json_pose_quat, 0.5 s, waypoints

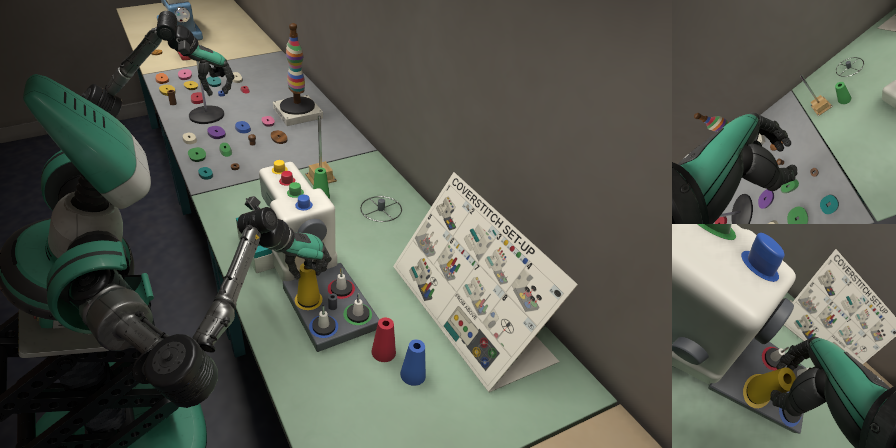R 540 -237 126, 1 0 -100, 100 1 1, 30, tips 15 23 124, 23 68 125, 6 69 125, -10 43 56, -22 42 51. L 518 383 317, -1 0 -100, -100 0 1, 29, tips 15 -25 124, 23 -68 125, 7 -68 125, -10 -40 66, -21 -39 60. Base. Camera 231 -1095 1008, 32 71 -63, 91 -41 0
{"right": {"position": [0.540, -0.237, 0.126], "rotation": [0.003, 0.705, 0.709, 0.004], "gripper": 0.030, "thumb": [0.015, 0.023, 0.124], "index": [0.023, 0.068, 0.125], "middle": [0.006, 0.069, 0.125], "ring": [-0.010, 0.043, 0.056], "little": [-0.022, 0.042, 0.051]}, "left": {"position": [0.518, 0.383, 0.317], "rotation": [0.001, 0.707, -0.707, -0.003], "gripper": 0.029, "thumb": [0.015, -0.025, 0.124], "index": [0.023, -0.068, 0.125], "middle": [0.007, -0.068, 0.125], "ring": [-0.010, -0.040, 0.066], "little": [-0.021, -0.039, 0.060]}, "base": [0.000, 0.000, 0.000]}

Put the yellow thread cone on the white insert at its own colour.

{"right": {"position": [0.539, -0.237, 0.124], "rotation": [0.002, 0.704, 0.710, 0.004], "gripper": 0.015, "thumb": [0.016, 0.040, 0.120], "index": [0.022, 0.060, 0.124], "middle": [0.006, 0.061, 0.123], "little": [-0.021, 0.042, 0.051]}, "left": {"index": [0.023, -0.069, 0.125], "ring": [-0.010, -0.039, 0.066]}}
